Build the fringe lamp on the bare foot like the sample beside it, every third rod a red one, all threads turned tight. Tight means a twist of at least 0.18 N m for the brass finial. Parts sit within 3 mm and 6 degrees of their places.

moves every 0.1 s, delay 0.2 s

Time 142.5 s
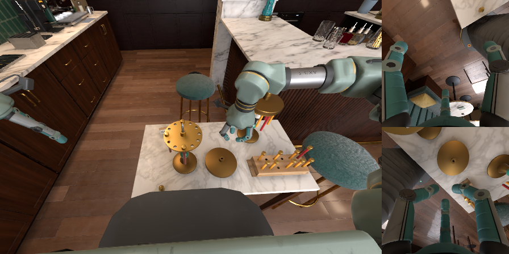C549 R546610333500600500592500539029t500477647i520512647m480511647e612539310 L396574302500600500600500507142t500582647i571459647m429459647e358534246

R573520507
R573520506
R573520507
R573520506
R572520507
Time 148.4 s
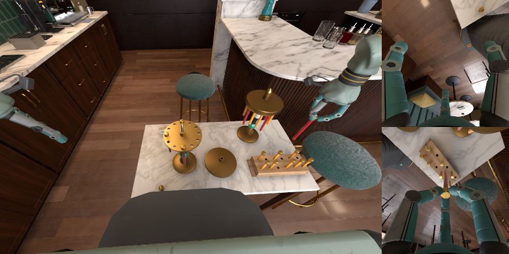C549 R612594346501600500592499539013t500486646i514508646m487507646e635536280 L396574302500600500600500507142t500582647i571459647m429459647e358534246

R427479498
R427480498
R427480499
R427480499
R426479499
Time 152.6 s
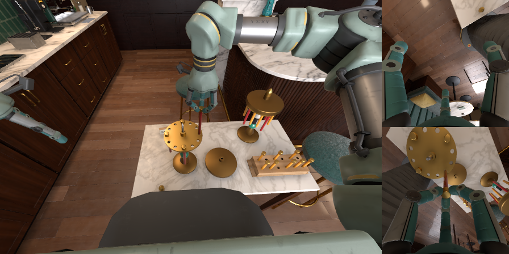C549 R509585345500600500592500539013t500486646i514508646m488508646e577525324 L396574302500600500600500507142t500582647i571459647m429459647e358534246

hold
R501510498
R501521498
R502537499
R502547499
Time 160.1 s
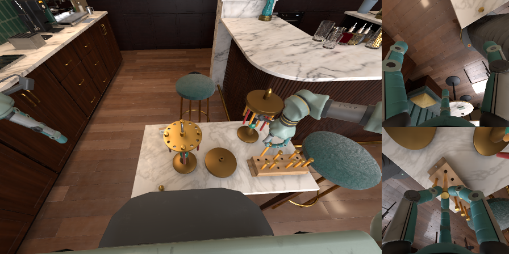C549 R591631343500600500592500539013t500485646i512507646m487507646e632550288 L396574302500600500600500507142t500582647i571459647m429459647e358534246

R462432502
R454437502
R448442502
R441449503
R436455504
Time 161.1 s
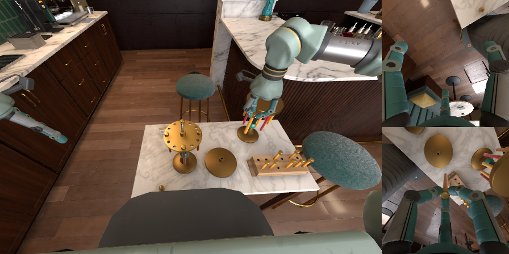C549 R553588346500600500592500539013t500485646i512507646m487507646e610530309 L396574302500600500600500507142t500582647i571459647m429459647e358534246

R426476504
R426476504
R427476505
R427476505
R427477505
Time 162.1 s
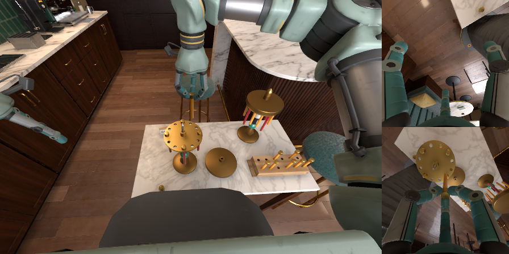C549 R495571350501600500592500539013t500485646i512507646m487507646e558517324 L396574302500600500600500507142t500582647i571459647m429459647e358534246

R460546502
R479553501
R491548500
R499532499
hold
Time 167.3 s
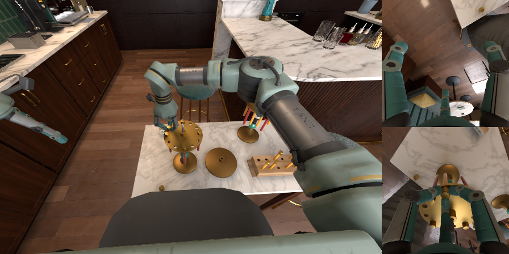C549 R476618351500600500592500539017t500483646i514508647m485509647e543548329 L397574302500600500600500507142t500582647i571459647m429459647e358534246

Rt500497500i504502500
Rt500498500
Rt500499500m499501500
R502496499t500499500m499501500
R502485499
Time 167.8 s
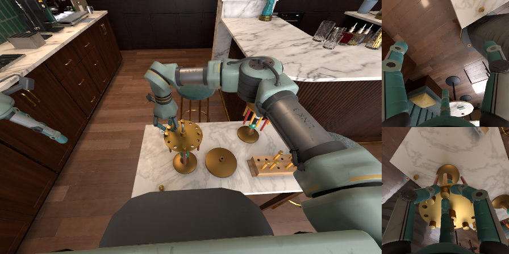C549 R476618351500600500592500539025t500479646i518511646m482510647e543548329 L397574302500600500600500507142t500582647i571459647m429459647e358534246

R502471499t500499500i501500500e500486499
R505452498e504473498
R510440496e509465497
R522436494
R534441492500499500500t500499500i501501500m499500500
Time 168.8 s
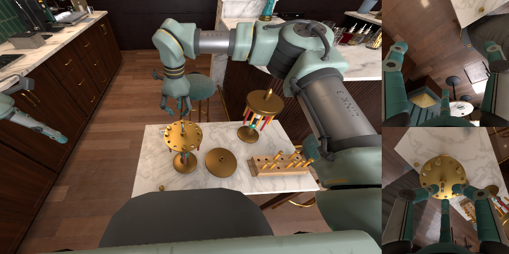C549 R491592349500600501588500547029t500477646i520511647m480511647e559530328 L397574302500600500600500507142t500582647i571459647m429459647e358534246

R559527488500478500500
R563532486499479500500
R565534486499480500500
R565536486499480500500
R565536486500481500500
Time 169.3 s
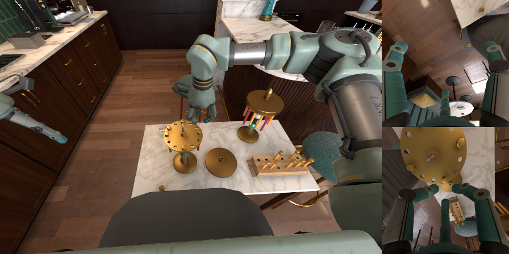C549 R513602345499600500571500570029t500477646i520511647m480511647e581534325 L396574302500600500600500507142t500582647i571459647m429459647e358534246

R564537486500481500500
R564536486500481500500
R564536487500481500500
R565536487500481499500
R565537486500481499500
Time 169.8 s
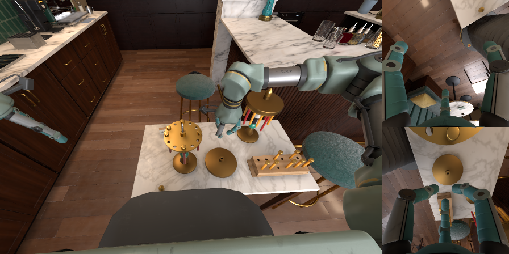C549 R538616340499600500550500586029t500477646i520511647m480511647e603541316 L396574302500600500600500507142t500582647i571459647m429459647e358534246

R565536486500481499500
R564536486500481500500
R564536487500481500500
R564536487500481500500
R564536487501481500500
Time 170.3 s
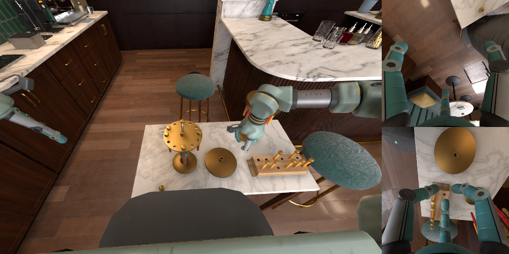C549 R562631336500600500527500596029t500477646i520511647m480511647e620548303 L396574302500600500600500507142t500582647i571459647m429459647e358534246

R564536486501481500500
R563535487500482500500
R555530489500484500500
R544524491500487500500
R528515494
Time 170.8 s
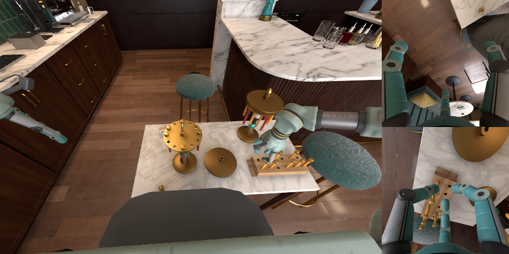C549 R586645331499600500503500600029t500477646i520511647m480511647e632553288 L396574302500600500600500507142t500582647i571459647m429459647e358534246

hold
R505502498
hold
hold
hold
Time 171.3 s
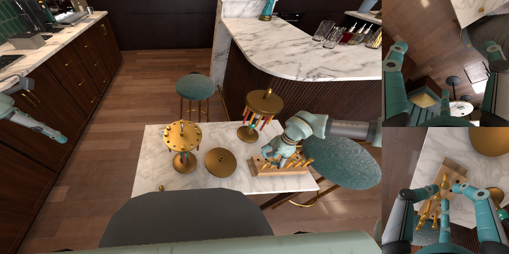C549 R594649330499600500496500600029t500477646i520511647m480511647e634554284 L396574302500600500600500507142t500582647i571459647m429459647e358534246

hold
hold
R499499499
R498499500
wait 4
R500507498
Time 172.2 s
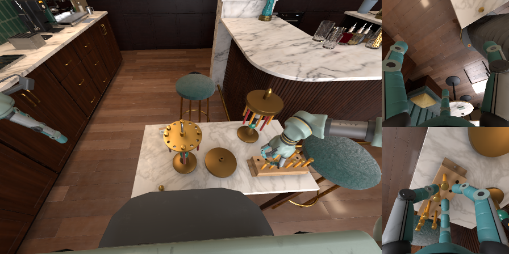C549 R593649330499600500496500600029t500477646i520511647m480511647e634554285 L396574302500600500600500507142t500582647i571459647m429459647e358534246

R501515498500499499500t500503500i496498500m504498500
R501522498t500504500
R501523498t500504500i496498500m505498500
R501517499t500504500i496497500m505497500
Rt500504500i496497500m505497500
Rt500504501i496497500m505497500
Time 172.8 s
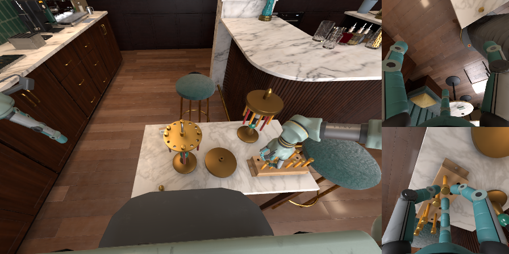C549 R593656330500600500495500600021t500482646i516509647m485509647e632558287 L396574302500600500600500507142t500582647i571459647m429459647e358534246

Rt500501500i497499499m503498499
Rt500506497i491495495m509495495
Rt500511494i485492491m515492491
Rt500512493i484491490m516491489
Rm515491490
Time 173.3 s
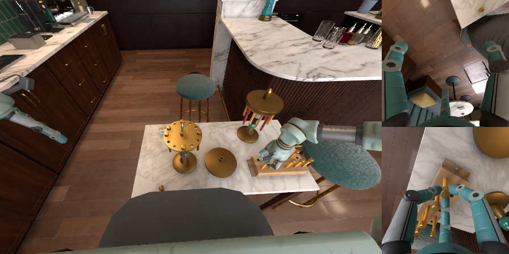C549 R593657330500600500495500600014t500484646i514507647m488507647e632558287 L396574302500600500600500507142t500582647i571459647m429459647e358534246

R500497499
R500485498m515492491
R500469498
R499450499
R497436499
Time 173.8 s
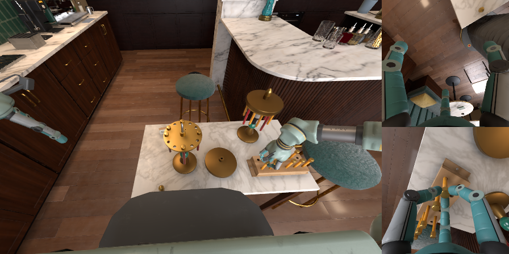C549 R593656330500600500495500600013t500484646i513507646m488506646e633557286 L396574302500600500600500507142t500582647i571459647m429459647e358534246

R493427499
R488425499
R479426499
R470430500
R460435501500499500500
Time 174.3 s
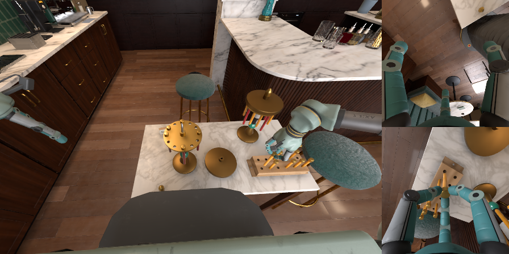C549 R591631330500600500495500600013t500484646i513507646m488506646e636547281 L396574302500600500600500507142t500582647i571459647m429459647e358534246

R452441501500498500500e480470528
R444449501500497500500e472468536
R437457501500496500500e466470542
R432465501
R429470501500496500500
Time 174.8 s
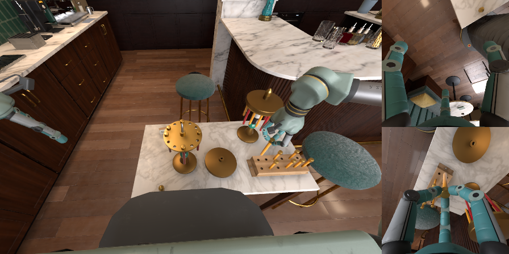C549 R574608331500600501493499600013t500484646i513507646m488506646e629536291 L396574302500600500600500507142t500582647i571459647m429459647e358534246

R428473501
R428475501499497501500
R427476501500497501500
R427476501500496501500
R427476501
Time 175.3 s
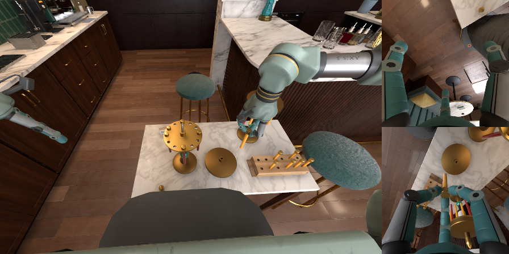C549 R547597332500600500489500599013t500484646i513507646m488506646e610527308 L396574302500600500600500507142t500582647i571459647m429459647e358534246

R427476501500497500500
R427476501500497500500
R428476502500497500500
R428476502500497501500
R428476502500497501500
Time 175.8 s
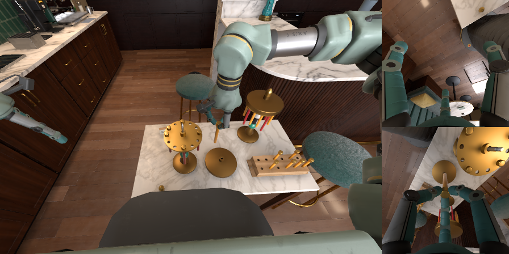C549 R519588332501600500484500599013t500484646i513507646m488506646e584520320 L396574302500600500600500507142t500582647i571459647m429459647e358534246

R428476501500496501500
R429479501500496501500
R434494501
R442512501501497501500
R460528500
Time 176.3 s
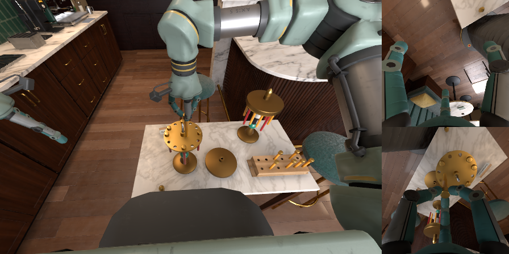C549 R491579333500600500480500598013t500484646i513507646m488506646e558516323 L396574302500600500600500507142t500582647i571459647m429459647e358534246

R478534499
R492526499
hold
R501505498500500500500
hold
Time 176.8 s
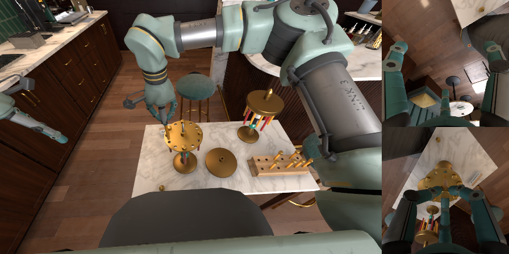C549 R478589334500600500478500598013t500484646i513507646m488506646e548522325 L397574302500600500600500507142t500582647i571459647m429459647e359534246

Ri486491491m516493491
hold
hold
hold
R504499499
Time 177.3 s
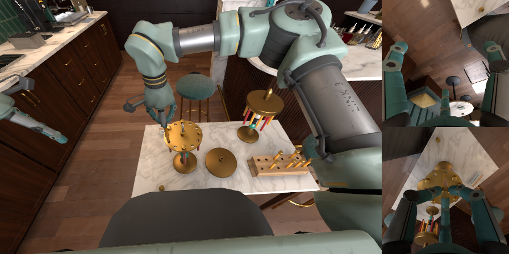C549 R477590334500600500478500597013t500485645i514507646m488507646e547522325 L397574302500600500600500507142t500582647i571459647m429459647e359534246

R504499499
hold
hold
hold
hold
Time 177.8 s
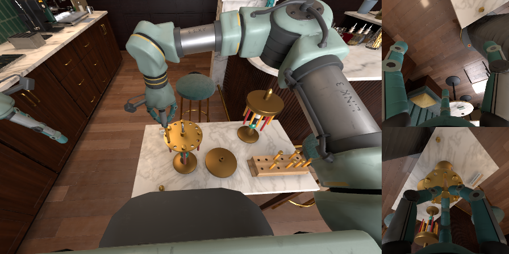C549 R478590334500600500478500597013t500485645i514507646m488507646e548522325 L397574302500600500600500507142t500582647i571459647m429459647e358534246

R501500499
R501502500
R501504500
R501505500
R501505499
R501505499
R501506499
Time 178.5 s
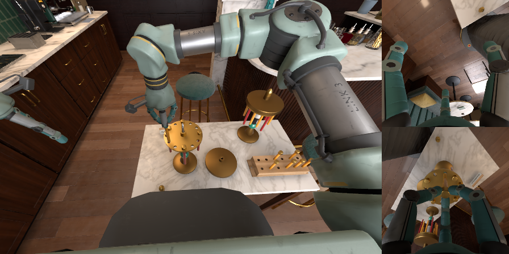C549 R478591334500600500478500597013t500485645i514507646m488507646e547523326 L397574302500600500600500507142t500582647i571459647m429459647e358534246

R501505499
hold
R501501498
hold
Ri485491491m514492491
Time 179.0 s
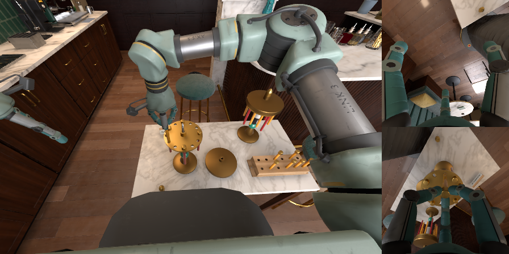C549 R478594334500600500478500597013t500485645i514507646m488507646e547525326 L397574302500600500600500507142t500582647i571459647m429459647e358534246

hold
hold
hold
hold
hold
hold
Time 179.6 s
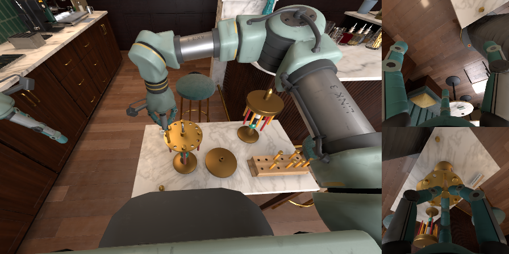C549 R478594334500600500478500597013t500485645i514507646m488507646e547525326 L397574302500600500600500507142t500582647i571459647m429459647e358534246

R501509498
R501521498
R501537498
R502547499
R502551499
R502548499
R502537498
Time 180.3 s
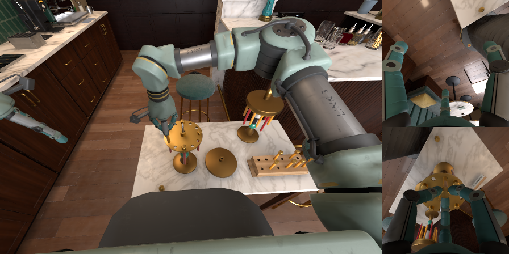C549 R478605334500600500478500598013t500485645i514507646m488507646e546533328 L397574302500600500600500507142t500582647i571459647m429459647e358534246

R501526498t500509496i488494494m511494494
R501514498t500503499i496498498m504498498
R501507499t500499500i501500500m499500500
Rt500498500i502501500m498501500
Rt500497500i503501500m498501500
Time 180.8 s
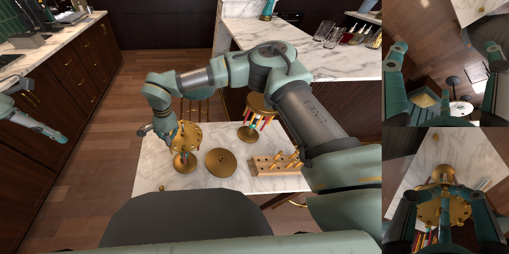C549 R478618334500600500478500598015t500484646i514508646m487507646e546540329 L397574302500600500600500507142t500582647i571459647m429459647e358534246

Rt500497500i503501500m498502500
Ri502501500m497502500
Ri502502500m496502500
Rt500499500m497502500
Rt500499500
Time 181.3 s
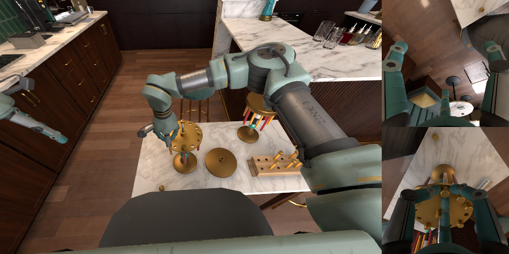C549 R478618334500600500478500597023t500480646i518509646m484509646e546541329 L397574302500600500600500507142t500582647i571459647m429459647e358534246

R501497498m499501500
R501486498
R502471498t500499500
R505452499
R510440499e512464494
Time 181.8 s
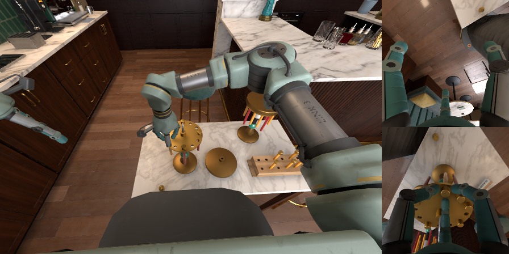C549 R478616334500600500478500597027t500479646i519510646m482511646e546539329 L397574302500600500600500507142t500582647i571459647m429459647e358534246

R522436498e523462493
R535441497i501501500m499500500
R551458497500503500500
R563479496500505500500
R569500496500507500500
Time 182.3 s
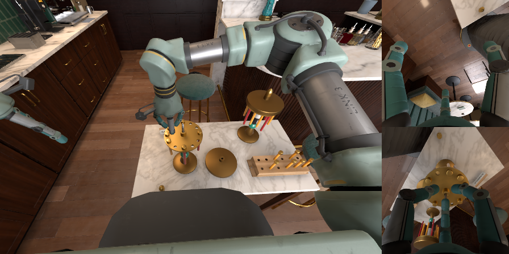C549 R486594334500600500478500598028t500478646i519511646m481511646e556525327 L397574302500600500600500507142t500582647i571459647m429459647e359534246

R570516496500507500500
R569526497500507500500
R567532496499506500500
R567534496499506500500
R566534496500505500500
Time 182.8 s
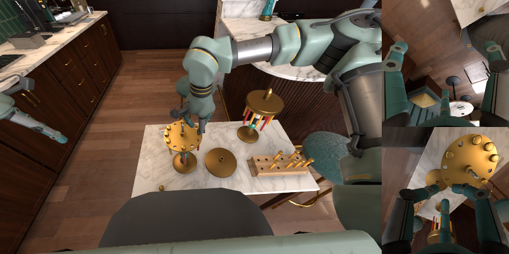C549 R512599333500600501487499599029t500478646i520511646m481511646e581527323 L396574302500600500600500507142t500582647i571459647m429459647e358534246

R567534496500505500500
R567534496500505500500
R567535496500505499500
R566535496500506499500
R566535496500505499500
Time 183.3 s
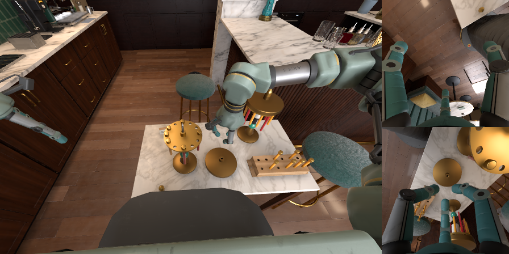C549 R537612333499600500494500600029t500478646i520511646m481511646e604536315 L396574302500600500600500507142t500582647i571459647m429459647e358534246

R566534496500505500500
R567534496500505500500
R567534496500505500500
R567535497500506500500
R566535497500506500500
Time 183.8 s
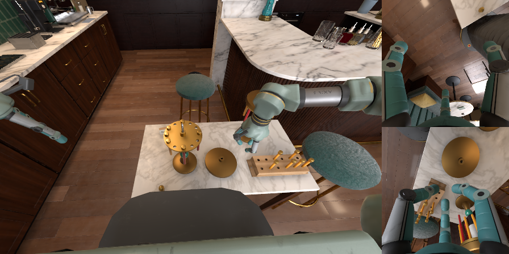C549 R563626332500600500501500600029t500478646i520511646m481511646e622544301 L396574302500600500600500507142t500582647i571459647m429459647e358534246

R566534497500505500500
R566534496501505500500
R566534496501505499500
R564533496501505499500
R556529497500504499500
